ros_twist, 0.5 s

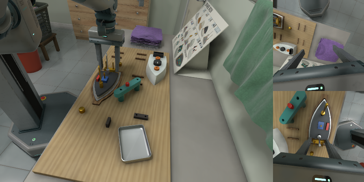R 454 -317 65, 0 0 -100, -91 42 0, 62. L 661 -14 263, 0 0 -100, 0 100 0, 128. Base. Camera 394 -882 448, 24 69 -68, 96 -28 6

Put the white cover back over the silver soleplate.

right_twist: {linear: {x: 0.106, y: 0.002, z: 0.122}, angular: {x: 0.01, y: -0.01, z: 0.00}}
right_gripper: {position: 0.102}
left_twist: {linear: {x: -0.001, y: 0.000, z: 0.001}, angular: {x: 0.00, y: 0.00, z: 0.00}}
left_gripper: {position: 0.128}
cmd_vel: {linear: {x: 0.000, y: 0.000}, angular: {z: 0.000}}
